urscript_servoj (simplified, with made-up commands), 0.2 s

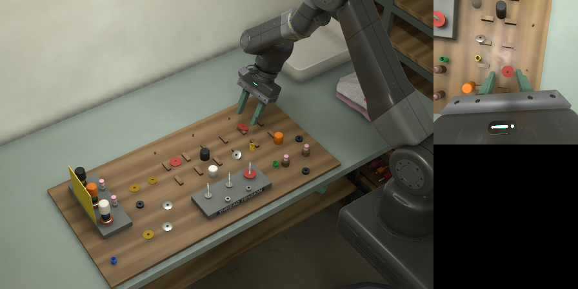R joints -8 51 81 30 49 66, 576 105 846, 0 38 -92, 98 20 8, 46. Torso joints 465. Base. Camera -524 936 2091, 59 -39 -70, -55 -83 0
servoj([-0.1458, 0.8846, 1.4221, 0.5318, 0.8500, 1.1448])
rq_move(149)
set_torso([0.465])
set_base([0.000, 0.000, 0.0000])

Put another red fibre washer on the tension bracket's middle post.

servoj([-0.1317, 0.9123, 1.4009, 0.5400, 0.8484, 1.1513])
